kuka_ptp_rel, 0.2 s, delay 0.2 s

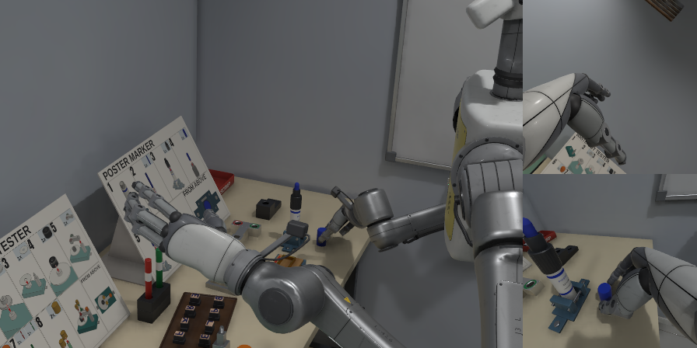R joints -18 41 -28 118 -26 -87 151, 407 -462 34, 61 -9 -79, -14 -99 0, 20, tips 14 25 134, 17 77 136, 7 47 80, -11 43 71. L joints -13 56 21 132 54 -11 86, 531 415 512, 56 -83 3, -76 -53 -38, 104, tips 9 10 133, 25 -112 135, 7 -113 135, -11 -113 131. Torso joints 818. Base. Camera 189 1508 1069, 18 -90 -41, -98 -21 4

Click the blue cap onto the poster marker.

R: PTP_REL {A1 0.11, A2 -0.02, A3 0.08, A4 -0.20, A5 0.10, A6 0.12, A7 -0.06}
R: GRIP(8.7)
R: SET_thumb({thumb_x 0.4, thumb_y 3.3, thumb_z 0.0})
R: SET_index({index_x 0.1, index_y -3.6, index_z 0.1})
L: PTP_REL {A1 0.09, A2 -0.01, A3 -0.04, A4 -0.02, A5 -0.02, A6 -0.07, A7 0.01}
